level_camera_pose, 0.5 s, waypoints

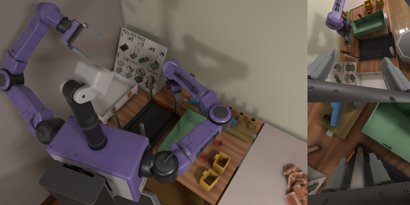R 75 992 853, 16 99 2, 12 0 -99, 43. L -292 639 836, 69 71 -13, -65 54 -54, 94. Base. Camera 1186, -4 77 63, 100 5 0
R519748463516599502512500401043 L427660459569571487435554446094 B500500500

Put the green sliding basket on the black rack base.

R515725459515599503517500402032
